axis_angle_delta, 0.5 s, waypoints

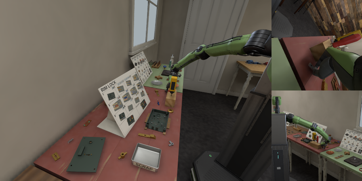R 102 -652 23, 36 -24 -90, 60 80 3, 0, tips 15 37 124, 16 57 126, 6 44 69, -10 40 60. Base. Camera 981 6 550, -54 -71 -45, -80 60 3

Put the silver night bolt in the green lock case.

position: 0.1 0.0 1.6; rotation: 0.99 -0.12 0.07 3.1; thumb: 0.1 0.7 -0.2; index: 0.1 -0.8 -0.3; middle: 0.0 0.0 -0.5; ring: 0.0 0.2 -0.4
base: 0.0 0.0 0.0
